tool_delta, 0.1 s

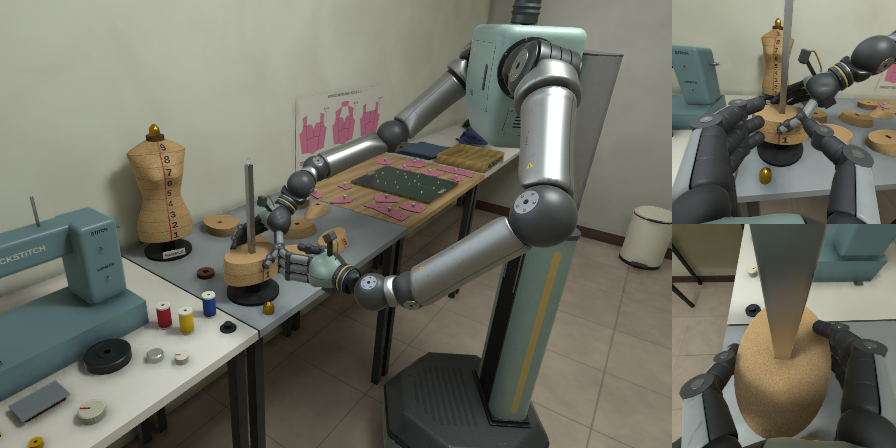R -194 557 1027, -50 62 -60, -81 -9 58, 97, tips 0 -58 145, 23 41 147, 0 57 146, -23 57 146. L -76 493 925, -75 0 67, 67 1 75, 45, tips 0 32 145, 23 -30 146, 0 -31 146, -23 -30 146. Base. Camera 674, 2 41 91, 100 -5 0

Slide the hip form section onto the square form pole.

R498499501500500500486t500504501i500500500m500496501r500496501 L497499492506498500508t500505500i500494500m500495500r500495500 B500500500
